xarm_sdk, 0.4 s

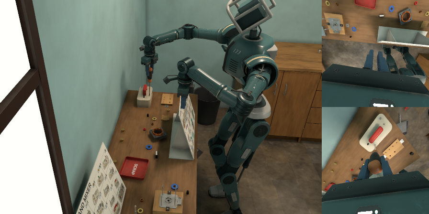R 546 -274 237, -1 -1 -100, -71 -71 1, 30. L 429 298 371, 0 0 -100, -32 -95 0, 13. Base. Camera 684 1620 1275, -9 -82 -56, -99 10 2
right.set_servo_cartesian([546.3, -273.7, 237.2, 179.4, -0.2, -45.0])
right.set_gripper_position(232)
left.set_servo_cartesian([428.8, 298.0, 371.3, -180.0, 0.0, -18.5])
left.set_gripper_position(98)
base.move(0.0, 0.0, 0.0)

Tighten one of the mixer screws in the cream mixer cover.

right.set_servo_cartesian([545.6, -274.9, 237.4, 179.3, 0.1, -21.7])
right.set_gripper_position(0)
left.set_servo_cartesian([428.5, 297.9, 371.3, -180.0, 0.0, -18.5])
